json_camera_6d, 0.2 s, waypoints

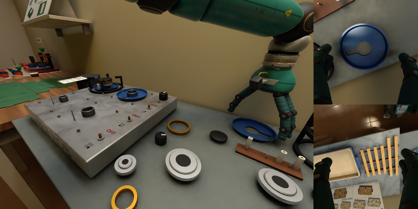R 399 103 -293, 0 90 44, -71 -31 63, 126, tips 0 -75 146, 12 74 147, -12 74 147. L 287 41 363, -1 90 44, -42 -40 81, 126, tips 0 74 145, 12 -72 147, -12 -72 147. Base. Head 45 26. Camera 239, 0 -90 -44
{"right": {"position": [0.399, 0.103, -0.293], "rotation": [-0.707, 0.314, -0.633, -0.707, -0.312, 0.635], "gripper": 0.126, "thumb": [0.000, -0.075, 0.146], "index": [0.012, 0.074, 0.147], "middle": [-0.012, 0.074, 0.147]}, "left": {"position": [0.287, 0.041, 0.363], "rotation": [-0.907, 0.181, -0.381, -0.422, -0.401, 0.813], "gripper": 0.126, "thumb": [0.000, 0.074, 0.145], "index": [0.012, -0.072, 0.147], "middle": [-0.012, -0.072, 0.147]}, "base": [0.000, 0.000, 0.000], "head": [0.787, 0.453]}

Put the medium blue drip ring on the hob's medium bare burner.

{"right": {"position": [0.399, 0.103, -0.293], "rotation": [-0.707, 0.313, -0.633, -0.707, -0.312, 0.635], "gripper": 0.126, "thumb": [0.000, -0.075, 0.146], "index": [0.012, 0.074, 0.147], "middle": [-0.012, 0.074, 0.147]}, "left": {"position": [0.287, 0.056, 0.368], "rotation": [-0.906, 0.181, -0.382, -0.422, -0.401, 0.813], "gripper": 0.123, "thumb": [0.000, 0.071, 0.146], "index": [0.012, -0.070, 0.147], "middle": [-0.012, -0.070, 0.147]}, "base": [0.000, 0.000, 0.000], "head": [0.784, 0.453]}
